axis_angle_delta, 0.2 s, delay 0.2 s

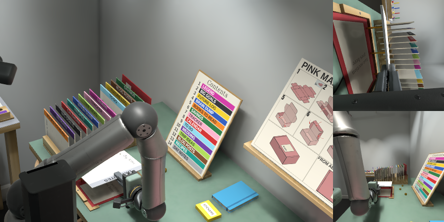R 165 -358 82, 99 1 -14, 14 0 99, 2. Camera -1069 356 1282, 68 -49 -54, -56 -83 6

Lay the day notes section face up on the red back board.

position: -0.1 0.0 -1.0; rotation: 0.06 -0.95 -0.31 0.1; gripper: 0.0
